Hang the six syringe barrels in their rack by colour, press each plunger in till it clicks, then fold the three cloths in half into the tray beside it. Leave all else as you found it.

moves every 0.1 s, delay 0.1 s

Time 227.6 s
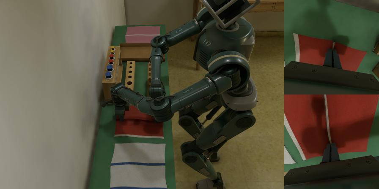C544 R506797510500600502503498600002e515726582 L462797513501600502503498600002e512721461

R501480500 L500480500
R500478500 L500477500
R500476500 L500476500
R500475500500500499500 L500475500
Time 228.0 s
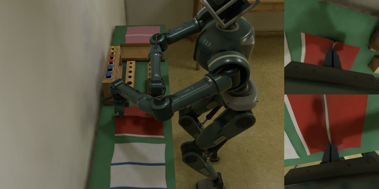C544 R506788509500600502503498600002e513721583 L462788513500600502503498600002e511717458

R500474501 L501474500499500500500
R500475501 L501474499e499485497
R502475500499500500500 L501475499e499485497
R502475500 L502475499e500486496
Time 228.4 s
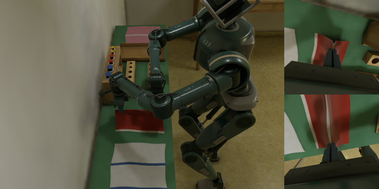C544 R507777510500600501503499600002e512715584 L462777513500600501504499600002e511711457

R503475501 L503476499
R504475501 L504475499500499500500
R506475500 L505475499
R506475500 L506475499499500500500
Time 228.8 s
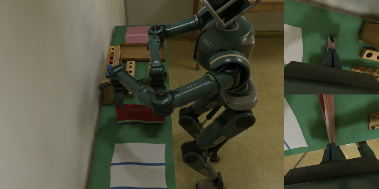C544 R508766510500600500503500600002e511710585 L464766513500600501503499600002e512706455

R507477500 L507476499
R507478501 L507478499
R507481500 L507481499
R506484500 L506485499
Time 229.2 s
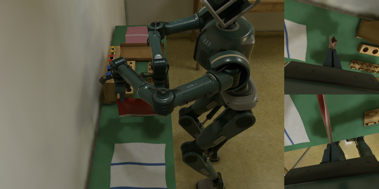C544 R511756510500600500503500600002e510705585 L467756512500600500503500600002e512702453

R505489500 L504489500
R503493500 L503492500
R501497500
hold
